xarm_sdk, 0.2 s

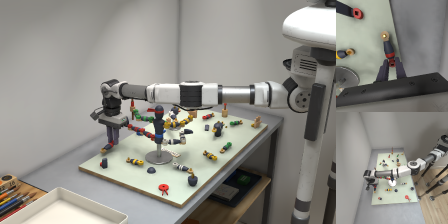R 885 261 60, -1 0 -100, 99 11 -1, 18. Base. Camera -317 1373 866, 59 -71 -38, -77 -64 1
arm.set_servo_cartesian([885.1, 261.1, 60.2, -179.7, -0.3, 96.1])
arm.set_gripper_position(140)
base.move(0.0, 0.0, 0.0)

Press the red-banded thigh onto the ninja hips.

arm.set_servo_cartesian([897.4, 249.4, 87.3, -179.5, -1.4, 83.7])
arm.set_gripper_position(0)
base.move(-0.1, 0.1, 0.0)
